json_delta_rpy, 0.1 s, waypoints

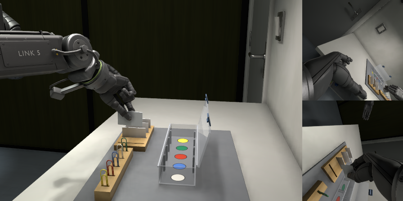R 536 -114 90, 57 -5 -82, 8 100 0, 0, tips 13 35 104, 20 47 105, 5 45 105, -8 34 51, -18 33 46. L 399 286 128, 34 -94 -8, -85 -34 41, 81, tips 13 10 103, 18 -89 104, 3 -89 105, -11 -90 102, -24 -88 86. Base. Camera 641 -791 302, -7 97 -25, 100 7 -1

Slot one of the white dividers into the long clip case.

{"right": {"position": {"x": 0.0, "y": -0.1, "z": 5.1}, "thumb": {"thumb_x": 0.8, "thumb_y": 6.5, "thumb_z": -2.3}, "index": {"index_x": -0.2, "index_y": -3.0, "index_z": -1.0}, "middle": {"middle_x": -0.4, "middle_y": -3.2, "middle_z": -1.8}, "ring": {"ring_x": -0.1, "ring_y": 0.3, "ring_z": 0.1}, "little": {"little_x": 0.4, "little_y": -0.1, "little_z": -0.1}}, "left": {"position": {"x": -0.3, "y": -0.2, "z": 0.3}, "rotation": {"roll": 0.0, "pitch": -0.1, "yaw": 0.0}}, "base": {"forward": 0.2, "left": 0.1, "turn_left": 0.0}}
